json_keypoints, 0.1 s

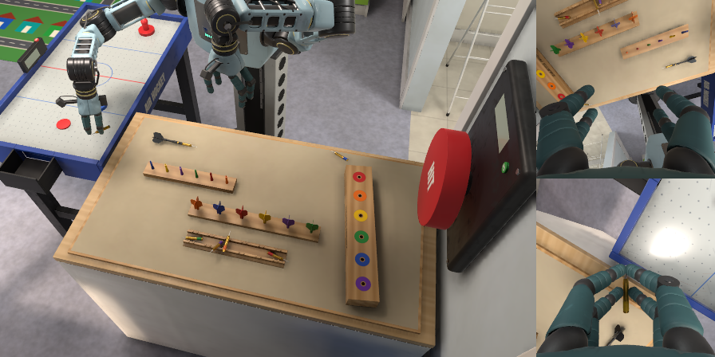R 549 -226 98, 20 0 -98, -66 -74 -13, 0, tips 19 -6 130, 19 7 130, -19 11 131, -19 -10 131. L 420 241 378, -1 0 -100, -3 -100 0, 80, tips 19 47 131, 19 -49 131, -19 -49 131, -19 49 131. Base. Camera 1082 745 1142, -50 -30 -81, -51 86 0
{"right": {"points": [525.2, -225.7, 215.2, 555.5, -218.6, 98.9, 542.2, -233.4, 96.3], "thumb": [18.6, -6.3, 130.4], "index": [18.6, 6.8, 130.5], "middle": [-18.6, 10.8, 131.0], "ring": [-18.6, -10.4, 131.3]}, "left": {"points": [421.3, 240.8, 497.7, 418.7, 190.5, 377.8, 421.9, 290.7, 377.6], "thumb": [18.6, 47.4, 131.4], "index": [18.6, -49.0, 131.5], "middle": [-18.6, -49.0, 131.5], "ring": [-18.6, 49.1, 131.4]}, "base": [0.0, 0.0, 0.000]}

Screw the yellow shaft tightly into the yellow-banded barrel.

{"right": {"points": [525.0, -225.9, 215.6, 555.2, -218.8, 99.2, 541.9, -233.5, 96.6], "thumb": [18.6, -4.9, 129.9], "index": [18.6, 3.8, 129.1], "middle": [-18.6, 5.8, 129.1], "ring": [-18.6, -5.3, 129.2]}, "left": {"points": [440.2, 201.0, 437.4, 436.0, 159.0, 318.0, 441.4, 240.0, 316.9], "thumb": [18.5, 36.4, 131.4], "index": [18.6, -38.1, 131.4], "middle": [-18.6, -38.1, 131.4], "ring": [-18.6, 38.1, 131.4]}, "base": [0.0, -0.1, 0.000]}
